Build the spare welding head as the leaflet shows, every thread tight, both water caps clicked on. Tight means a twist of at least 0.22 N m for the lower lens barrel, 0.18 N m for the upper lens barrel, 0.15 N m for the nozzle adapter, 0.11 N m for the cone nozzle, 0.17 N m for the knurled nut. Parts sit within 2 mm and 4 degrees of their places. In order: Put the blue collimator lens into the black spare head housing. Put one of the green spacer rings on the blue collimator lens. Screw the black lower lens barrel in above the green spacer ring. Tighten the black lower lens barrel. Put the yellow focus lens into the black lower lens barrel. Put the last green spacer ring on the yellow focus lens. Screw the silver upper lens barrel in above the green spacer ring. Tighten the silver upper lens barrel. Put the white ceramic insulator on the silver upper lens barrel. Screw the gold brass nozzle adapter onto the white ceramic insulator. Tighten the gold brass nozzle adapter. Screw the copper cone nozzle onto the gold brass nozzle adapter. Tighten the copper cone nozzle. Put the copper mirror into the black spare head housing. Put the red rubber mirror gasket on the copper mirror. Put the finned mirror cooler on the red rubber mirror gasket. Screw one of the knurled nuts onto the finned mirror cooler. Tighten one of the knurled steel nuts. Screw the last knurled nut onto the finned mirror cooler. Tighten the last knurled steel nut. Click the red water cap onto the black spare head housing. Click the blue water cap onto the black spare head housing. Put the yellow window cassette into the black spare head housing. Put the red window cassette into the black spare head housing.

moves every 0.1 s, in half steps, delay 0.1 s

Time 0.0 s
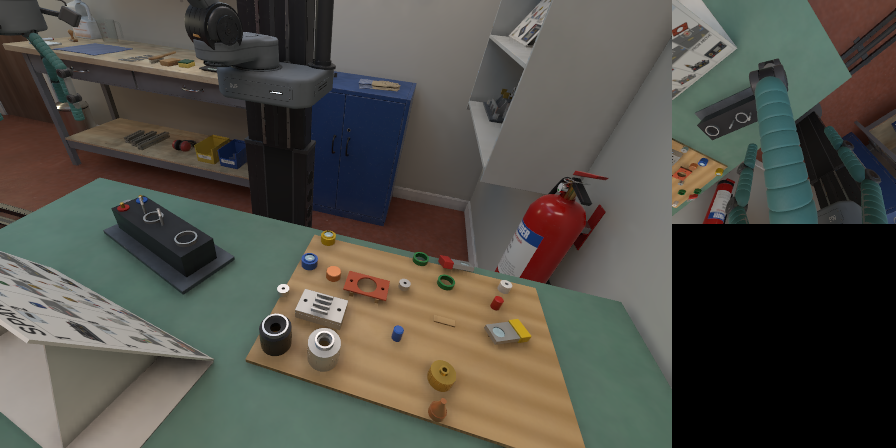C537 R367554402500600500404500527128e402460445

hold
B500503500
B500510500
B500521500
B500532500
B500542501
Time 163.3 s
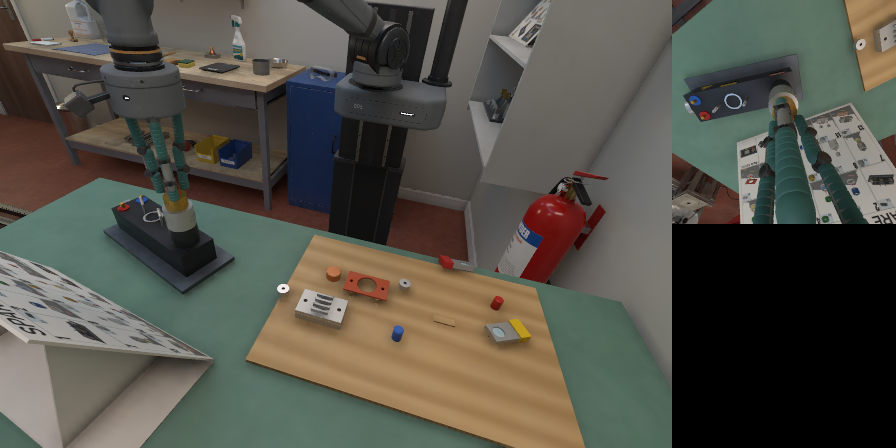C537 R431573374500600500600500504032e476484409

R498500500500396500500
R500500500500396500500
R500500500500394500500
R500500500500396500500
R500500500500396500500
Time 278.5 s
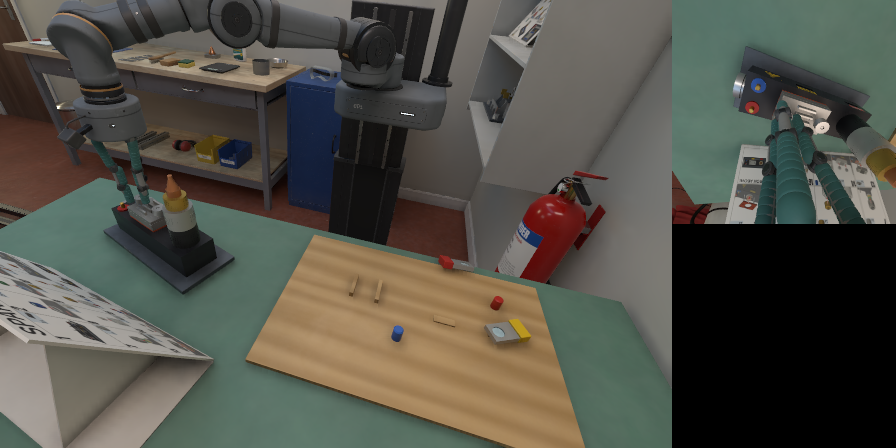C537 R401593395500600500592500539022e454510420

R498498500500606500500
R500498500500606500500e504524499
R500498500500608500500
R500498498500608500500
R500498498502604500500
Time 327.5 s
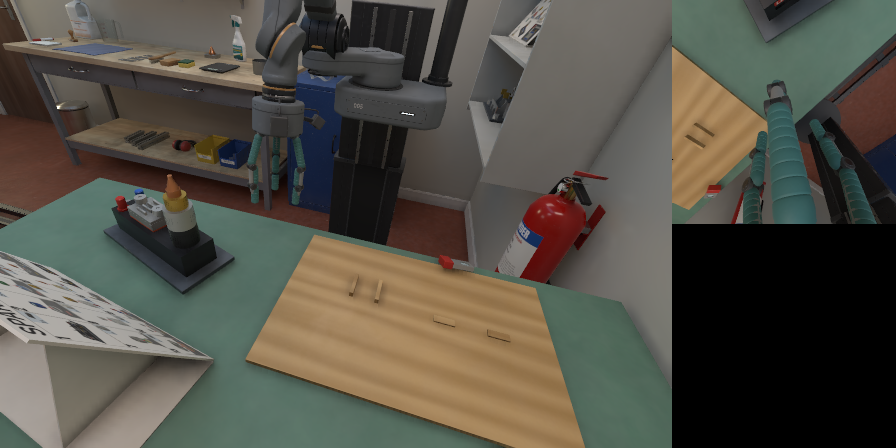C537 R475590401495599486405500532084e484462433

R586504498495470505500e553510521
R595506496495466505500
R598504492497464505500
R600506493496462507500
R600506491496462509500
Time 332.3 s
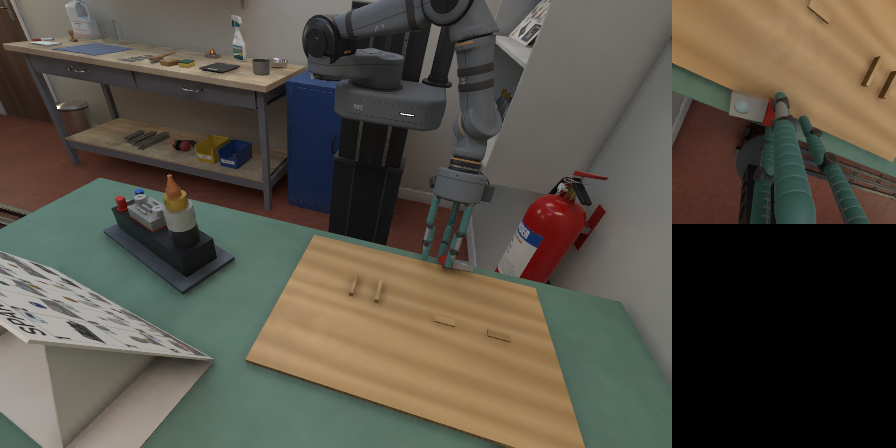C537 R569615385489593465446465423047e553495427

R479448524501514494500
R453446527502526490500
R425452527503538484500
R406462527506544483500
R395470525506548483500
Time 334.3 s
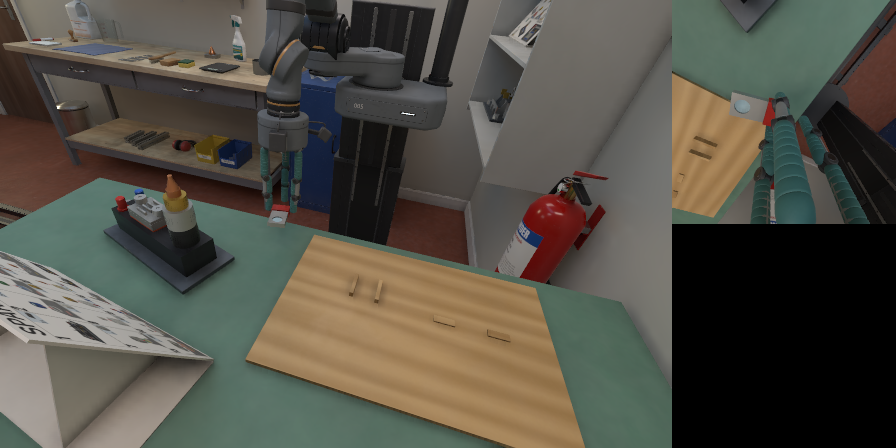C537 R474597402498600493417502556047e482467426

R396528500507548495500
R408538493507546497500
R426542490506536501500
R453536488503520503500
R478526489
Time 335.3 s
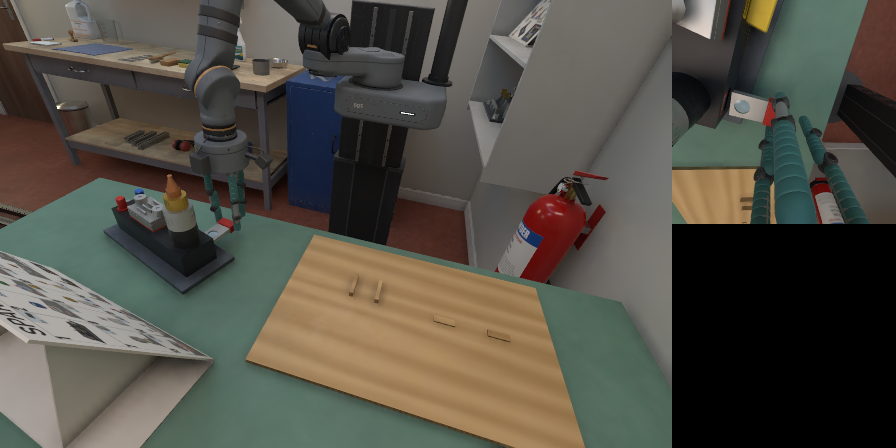C537 R448608400500600500447500585047e461481422

R495500493
R495500493
R495500495
R495500497
R494500501
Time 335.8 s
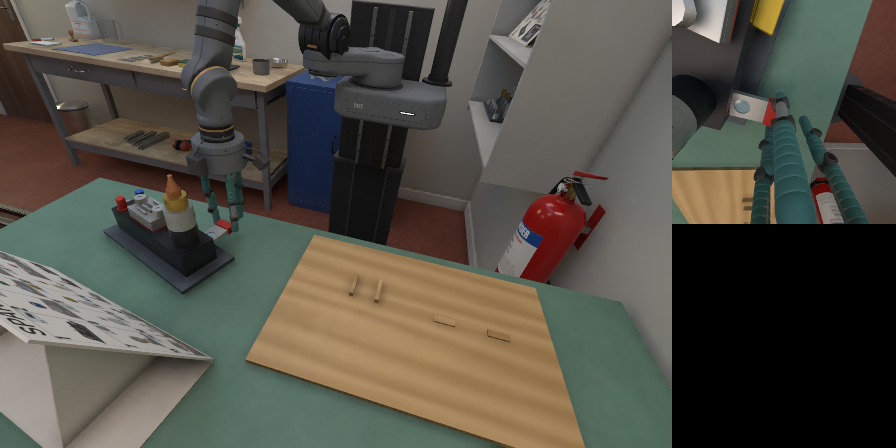C537 R447608399500600500446500584047e461482422

R496500501500502502500
R498500500500504502500
R503500497500508500500
R503500495500510500500
R503500495500510500500
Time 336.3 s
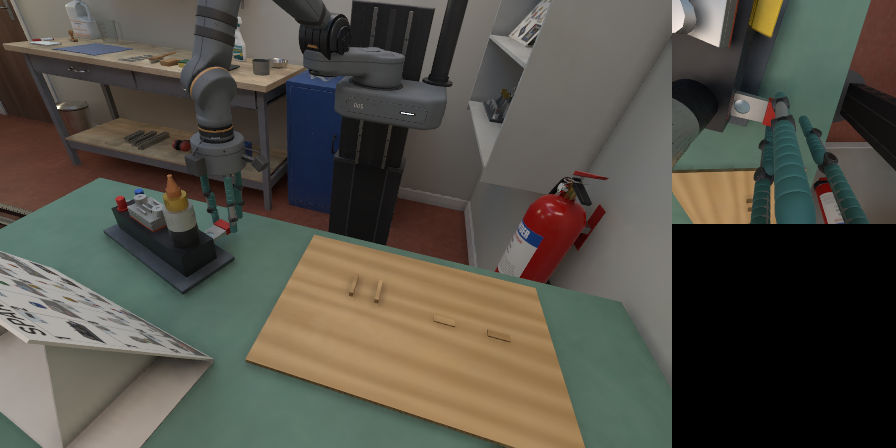C537 R446608398500600500450500586047e461482422

R503500495500510500500
R503500497500510500500
R503500497500508500500
R500500498
hold
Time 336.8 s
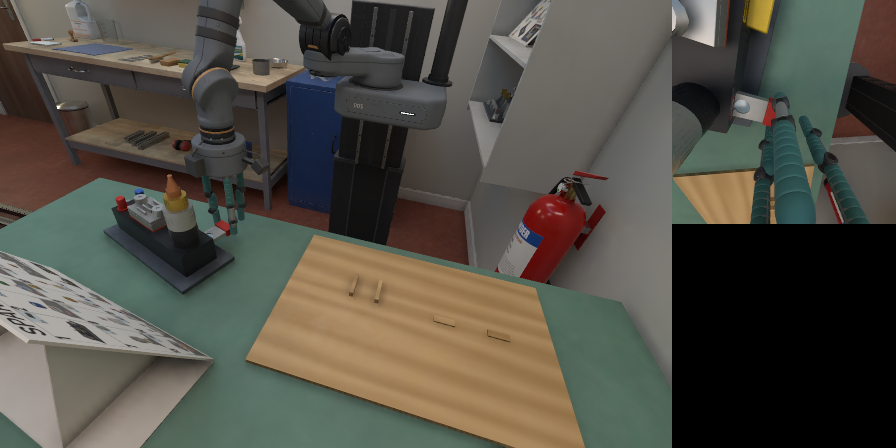C537 R447608397500600500457500590047e462482421

hold
hold
R494500491
R487500483
R485500476498500502500
R485500476495500503500
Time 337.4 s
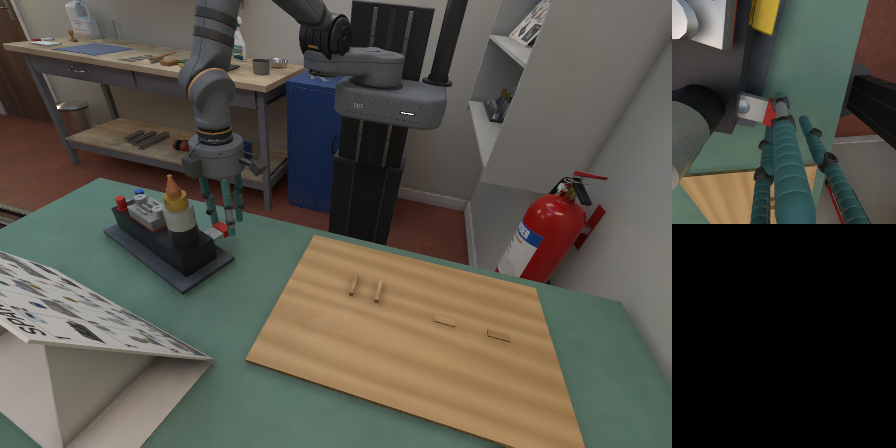C537 R446608395500600500457500590047e462483420

R485500476493500505500
R485500476491500506500
R486500481492500507500
R490500488
R494498491
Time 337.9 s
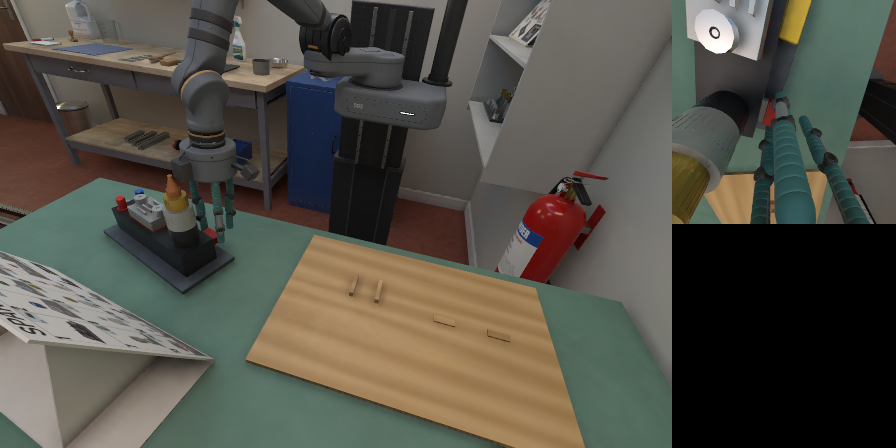C537 R442609389497600495457503590047e461484419

R495498493498500502500
R497498495
hold
hold
hold
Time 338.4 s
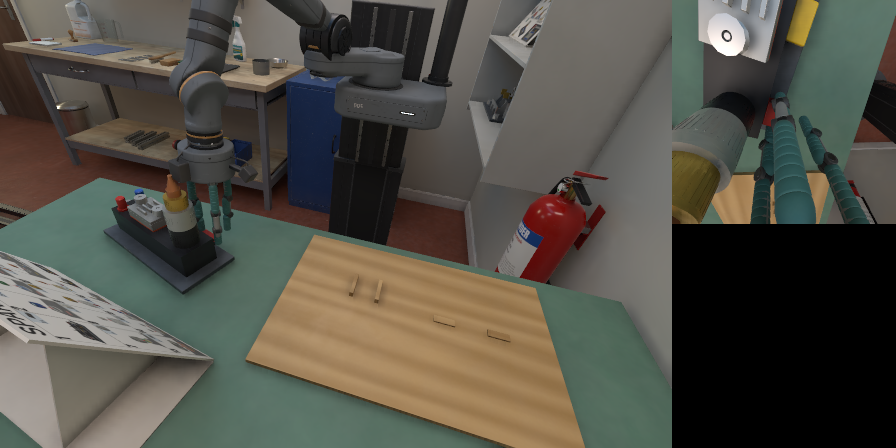C537 R441609388496600494457503590047e461485418

R500500500500500500511
hold
hold
hold
hold
hold
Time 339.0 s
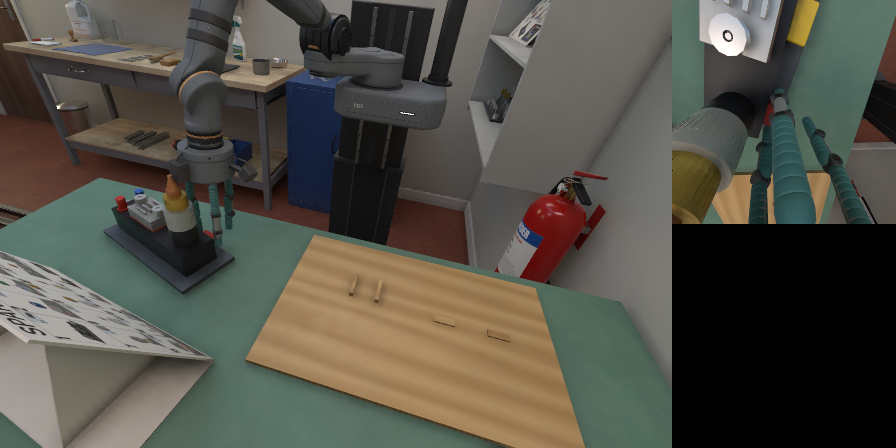C537 R441609388496600494457503590058e461485418

R502482502
R501460504
R504436509
R505418515503500497532
R506406518505500495500
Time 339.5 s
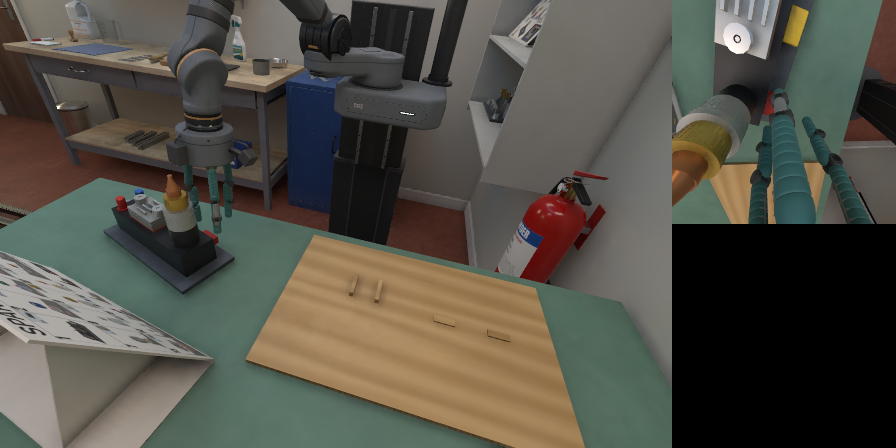C537 R442598389496600494457503590058e463478422

R506404520507500495500
R506404522507500495500
R506410520507500495500
R507432516
R504456511
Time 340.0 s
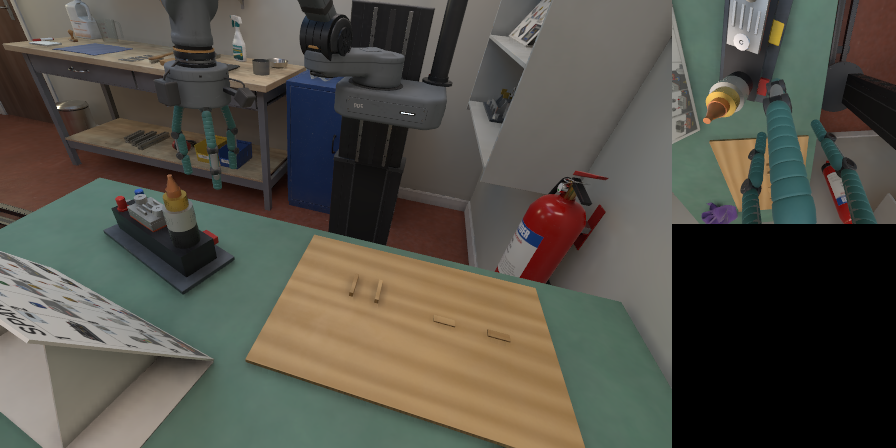C537 R443573395499600499457501590090e470464433

R501478504
R500494500502500498500
hold
hold
hold
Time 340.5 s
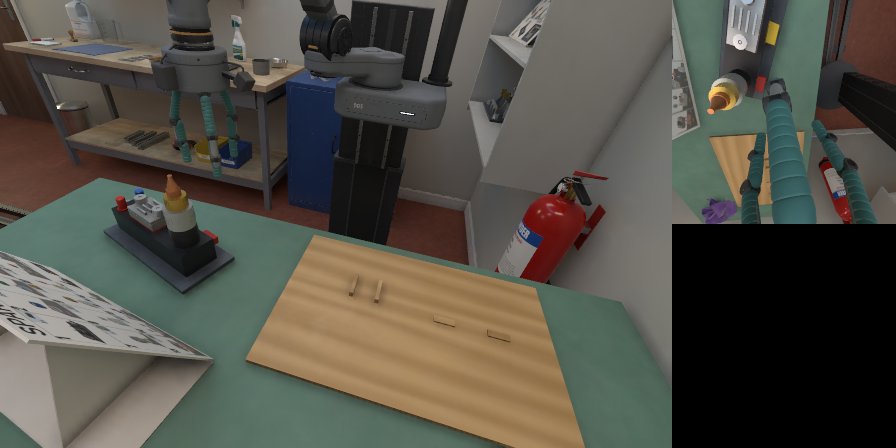C537 R444569396500600500457500590090e471462436

hold
hold
hold
hold
hold
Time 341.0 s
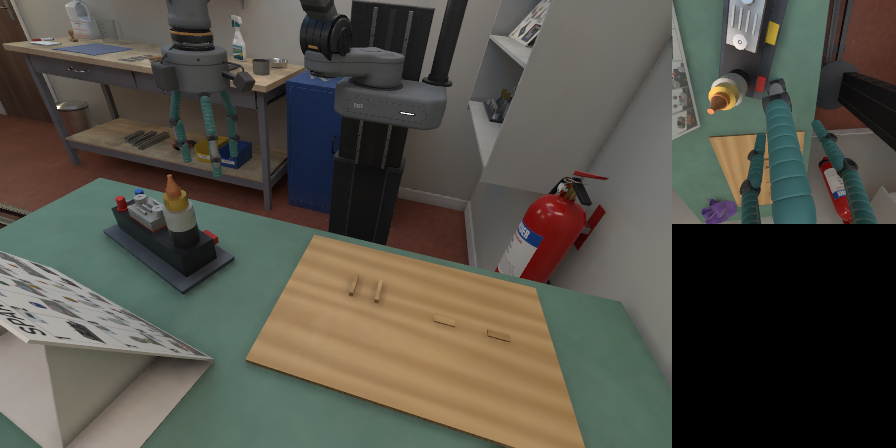C537 R444569396500600500457500590090e471462436

hold
hold
hold
hold
hold
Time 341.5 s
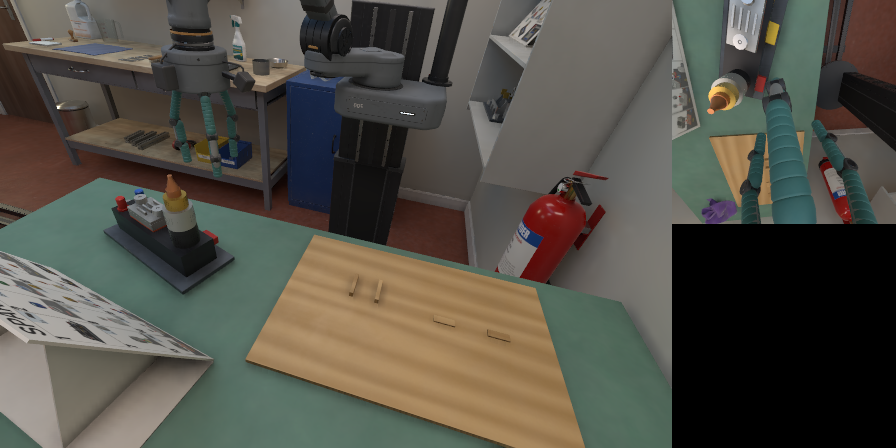C537 R444569396500600500457500590090e471462436

done
